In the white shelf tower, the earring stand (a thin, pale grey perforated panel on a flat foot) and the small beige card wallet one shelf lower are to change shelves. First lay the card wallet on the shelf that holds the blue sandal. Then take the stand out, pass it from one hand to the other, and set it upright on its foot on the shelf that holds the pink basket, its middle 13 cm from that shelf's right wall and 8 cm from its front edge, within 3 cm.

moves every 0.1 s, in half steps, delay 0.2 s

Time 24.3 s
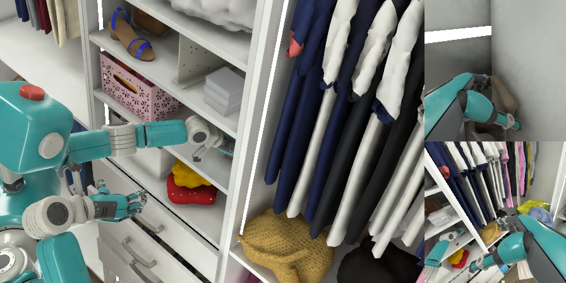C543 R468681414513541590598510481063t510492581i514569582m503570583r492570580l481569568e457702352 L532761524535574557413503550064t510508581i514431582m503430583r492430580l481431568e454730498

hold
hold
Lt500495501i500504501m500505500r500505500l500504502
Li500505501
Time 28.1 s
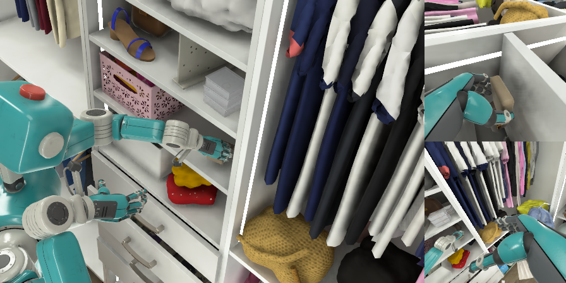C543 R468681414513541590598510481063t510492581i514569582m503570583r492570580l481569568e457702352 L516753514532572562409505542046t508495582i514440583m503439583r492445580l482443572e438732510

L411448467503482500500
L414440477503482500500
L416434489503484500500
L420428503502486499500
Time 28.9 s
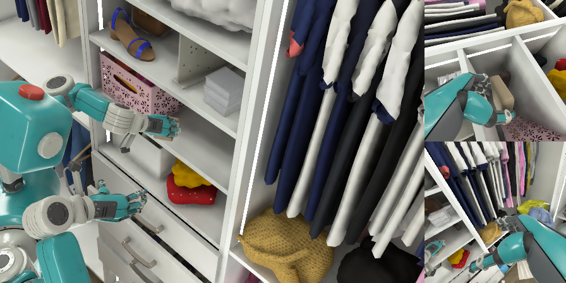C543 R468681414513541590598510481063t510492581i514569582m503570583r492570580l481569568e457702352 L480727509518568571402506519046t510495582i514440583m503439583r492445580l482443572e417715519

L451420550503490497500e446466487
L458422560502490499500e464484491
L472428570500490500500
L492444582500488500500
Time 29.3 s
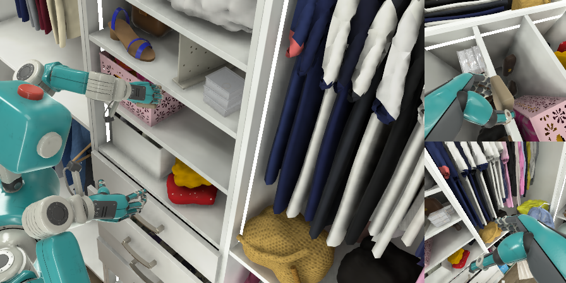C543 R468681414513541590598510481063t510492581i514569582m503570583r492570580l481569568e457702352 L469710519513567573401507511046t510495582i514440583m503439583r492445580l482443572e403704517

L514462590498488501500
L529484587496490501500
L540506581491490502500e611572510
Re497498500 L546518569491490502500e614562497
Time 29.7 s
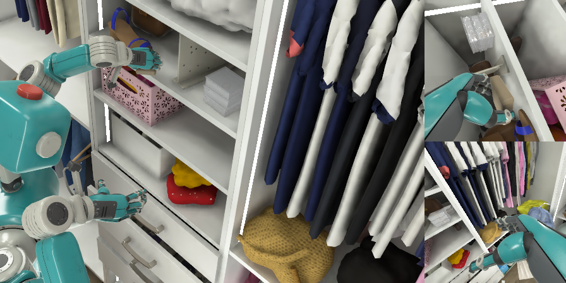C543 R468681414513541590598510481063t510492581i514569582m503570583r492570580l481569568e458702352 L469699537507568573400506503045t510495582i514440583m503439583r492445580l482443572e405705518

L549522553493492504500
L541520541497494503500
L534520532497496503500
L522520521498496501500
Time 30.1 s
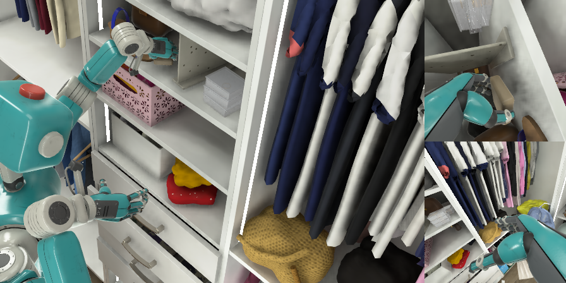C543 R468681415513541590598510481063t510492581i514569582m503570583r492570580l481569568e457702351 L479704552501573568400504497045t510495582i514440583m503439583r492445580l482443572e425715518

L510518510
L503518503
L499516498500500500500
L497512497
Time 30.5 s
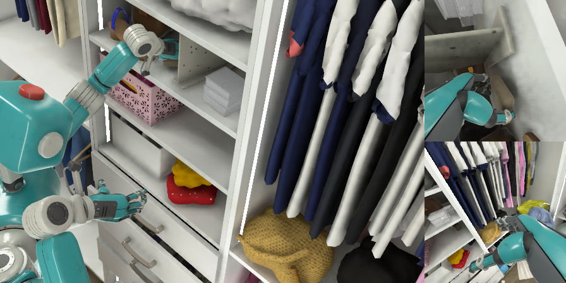C543 R468681414513541590598510481063t510492581i514569582m503570583r492570580l481569568e457702351 L484708556499574567400503495045t510495582i514440583m503439583r492445580l482443572e431716516

hold
hold
hold
hold
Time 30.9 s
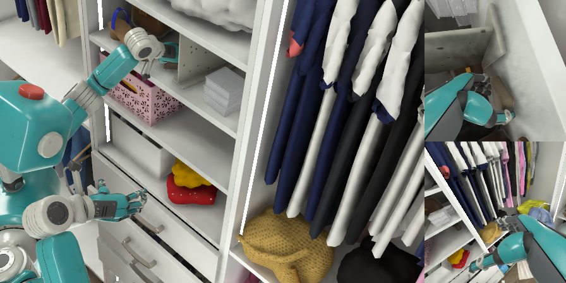C543 R468681414513541590598510481063t510492581i514569582m503570583r492570580l481569568e457702351 L484710556499574567400503495045t510495582i514440583m503439583r492445580l482443572e429717517

L496500495
L498500494
Lt500476496
L497500497
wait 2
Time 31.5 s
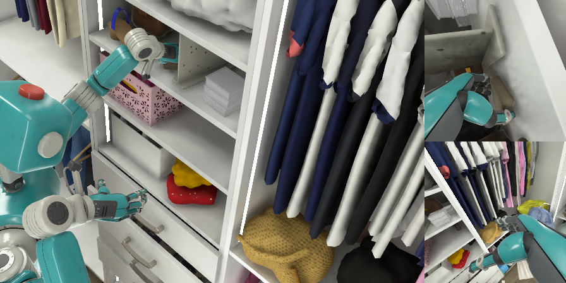C543 R468681414513541590598510481063t510492581i514569582m503570583r492570580l481569568e457702351 L484710556499574567400503495046t510495582i514440583m502439583r491445580l482443572e429717517

R499500498t500506501i500494501m500493500r500493500l500495503 Lt501483498i500510500m500507500
R498500501502498499500t500512501i500488501m500488500r500488500l500491504 L497498497t500495500i500503500m500502500
R501500504504496499500t500513500i500488500m500488500r500488500l500490504 L497496497t500501500i500499500m500499500r500499500l500499500
R501500507506496501500t500505501i500499500m500501500r500496500l500496502 Lt500503500i500497500m500497500r500496500
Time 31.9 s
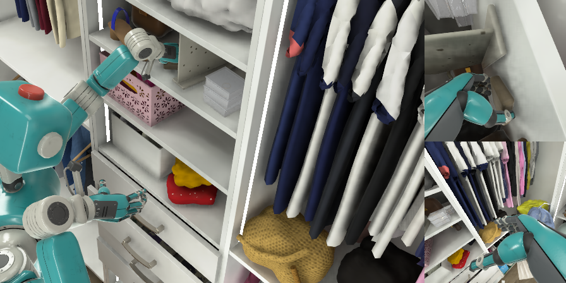C543 R468681415513541590598510481061t510495582i514566583m503566583r492566580l481566569e457702351 L484710556499574567400503495046t509496582i514440583m502439583r491445580l482443572e429717517

R503502510506496501500t501518499i500492500m500496500r500497500l500497501 Lt500505500i500495500m500495500r500493500l500494499
R503504513507494499500t500508500i500496500m500497500r500498500 L495492497t500512498i500491499m500491500r500489500l500490496
R503502516509492498500t501521495i500488499m500491499 L495480497499500498500t500509499i500493499m500493500r500492500
R505502519510492500500t500492500i500502500m500498500 L492470494497500497500t500505500i500498500m500498500r500493500
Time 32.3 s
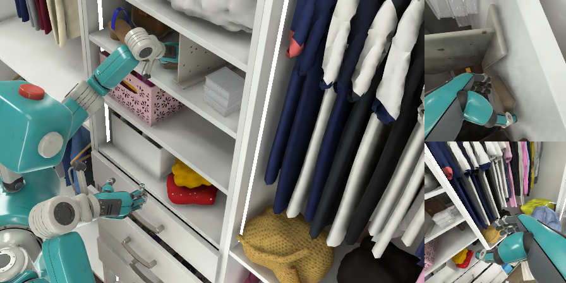C543 R469681417510537592598510485037t510511583i514556583m503559583r492558580l481559572e458703352 L484710556499574567400503495056t509501582i514435583m502435583r491440580l482439571e430717517

R509504521512492498500t500490500 L480472488496498488500
R509506521512490498500i500505500 L468478482491496476500t501498501
R506504521510490500500e509514508 L459486482489496473500e452512514
R504502520510492500500e515518516 L458492480489496473500e449514508
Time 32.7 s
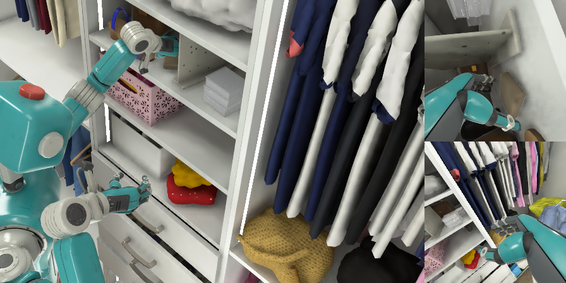C543 R471682422505530595599510492036t510509582i514555583m503555583r492556580l481558572e461706354 L482705555503576565401509494064t509508581i514431582m502431583r491431580l482433568e430715517

R505502519510492500500e519524520 L460492476487496472500e466528502
R509504521511492501500e515524519 L459492474488496469500e492546496
R512506521513490500500 L455494477486494467500
R511504522512490498500 L455494477485494466500
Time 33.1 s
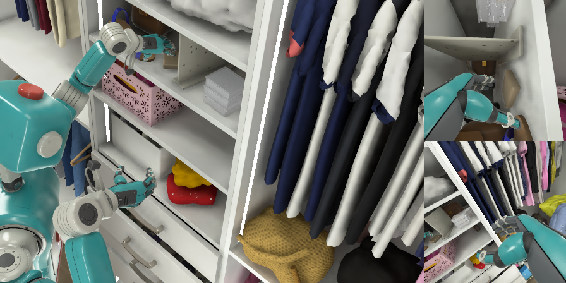C543 R473682427498523597599511499039t510506582i514555583m503556583r492556580l481558572e464710357 L474703551518579558405529489064t510506582i514432582m502431583r491431580l482433568e420719519

R508504522512490498500 L457492479485494466500
R506504523512490498500 L460492479485494466500
R506504523512492498500 L465492479485494466500
R506504523513490500500 L471494480485494466500
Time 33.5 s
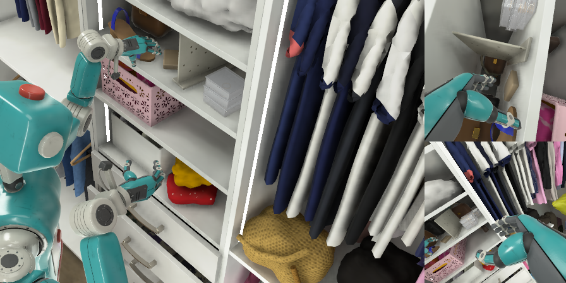C543 R476683433491515598599510508039t510506582i514555583m503556583r492556580l481558572e466714360 L466702546536579551416550481064t510506582i514432582m502431583r491431580l482433568e423730516

R509504524513490500500 L476494481487494465500
R511504522512490498500 L482492481487496465500
R509504524512490498500 L486492483486496467500
R509504524513490500500 L489494483485494466500
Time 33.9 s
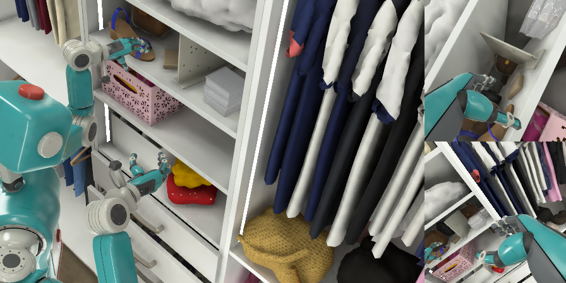C543 R478684439484506598598508516039t510506582i514555583m503556583r492556580l481558572e468719364 L461701542554572544432568471064t510506582i514432582m502431583r491431580l482433568e426737513

R509504524511490501500 L492494484485494466500
R508504522510492500500 L493494482485496466500
R506504523512492498500 L493494482485496466500
R507504525513490500500 L493494485485494466500
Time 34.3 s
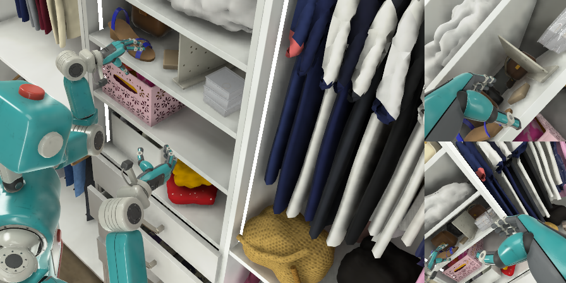C543 R480685444476498597597507524039t510506582i514555583m503556583r492556580l481558572e470723369 L460699539569561539452579461064t510506582i514432582m502431583r491431580l482433568e430742509

R509504524513490500500 L493494485485494466500
R509504524512490498500 L495494484487494465500
R506504523512490498500 L495496484488496466500
R506504523513490500500 L495496484485496466500
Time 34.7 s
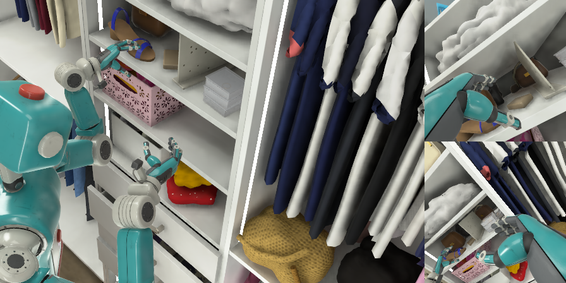C543 R482686450470489595595504531039t510506582i514555583m503556583r492556580l481558572e471727374 L460698537581546536475583450064t510506582i514432582m502431583r491431580l482433568e436746504

R509504524512490498500 L495494484485494466500
R509504524512490498500 L496494483485494466500
R507504525511490501500 L500496484485496466500
R507504525511490501500 L503496485487496465500
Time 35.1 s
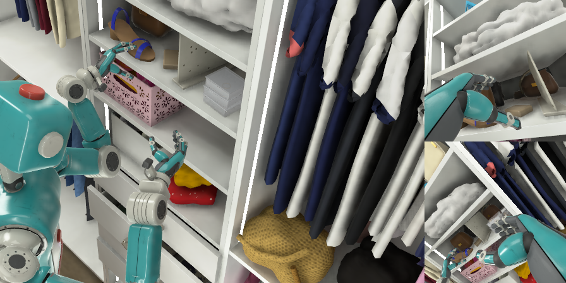C543 R485687456462482591592500538039t510506582i514555583m503556583r492556580l481558572e471730379 L460697534589527536499581441064t510506582i514432582m502431583r491431580l482433568e441749497

R507504525512490498500 L506494485487494465500
R506504523512490498500 L510494487485494466500
R506502523512490498500 L513494487485496466500e523504443
R506504523512490498500 L516496487485496466500e510512448
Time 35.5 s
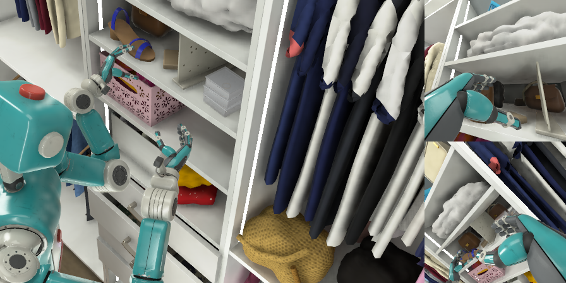C543 R487688462455474586589496545039t510506582i514555583m503556583r492556580l481558572e471732384 L461695531592508537521571433064t510506582i514432582m502431583r491431580l482433568e448751486

R506504526513492500500 L520496489486494467500e506512451
R506502526513492500500 L522496489486494467500e508506450
R506502523510490500500 L526494491485494466500e510500448
R505504522510490500500 L529494492485494463500e514492447
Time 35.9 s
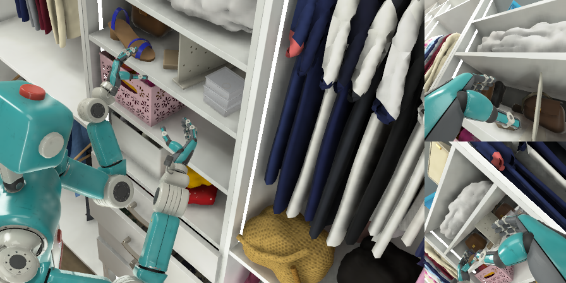C543 R489689468450467580586492551039t510506582i514555583m503556583r492556580l481558572e471732390 L466694529591489541540556427064t510506582i514432582m502431583r491431580l482433568e451752476

R505502519510492500500e490508544 L534496491487496465500e518484446
R503502516509494498500e492502538 L536496491485496466500e522476448
R503500513507494499500e492500532 L538494492485494466500e525464449
R500500510507496499500e494498528 L540494498486494467500e528454452
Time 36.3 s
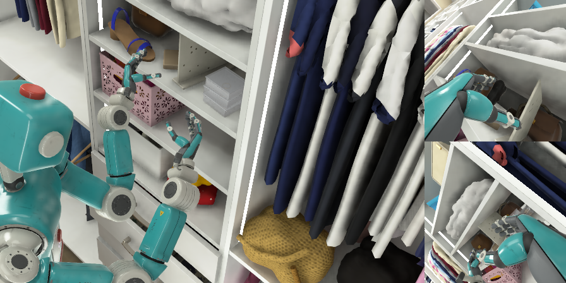C543 R491689473444461574582488556039t510506582i514555583m503556583r492556580l481558572e469735400 L473693528584471546555535424064t510506582i514432582m502431583r491431580l482433568e454751465

R498500507504496499500e495496519 L538496502490496475500e526454466
R498500504e497496513 L530496509e517468489
R497500500502498499500e499494506 L520498512499500496500e509482505
R494498499e501494502 L509498508e506492508
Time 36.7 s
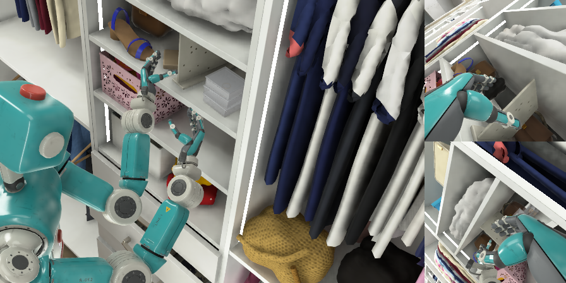C543 R492690475442459570580485558039t510506582i514555583m503556583r492556580l481558572e468735405 L482692529575459552562516424064t510506582i514432582m502431583r491431580l482433568e459743456

Re503496500 L503498503e504496505
hold
hold
hold
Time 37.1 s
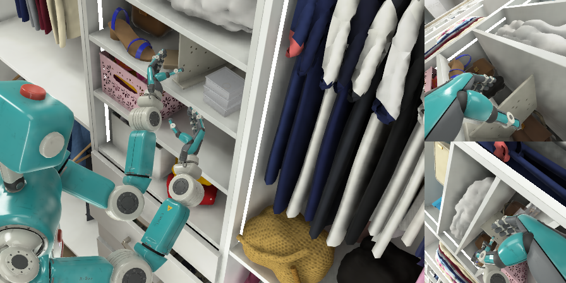C543 R492690476441459569580484558039t510506582i514555583m503556583r492556580l481558572e468734405 L484692531574458552562516424064t510506582i514432582m502431583r491431580l482433568e461741457

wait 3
R493498495
R491498492 L493498498
hold
hold
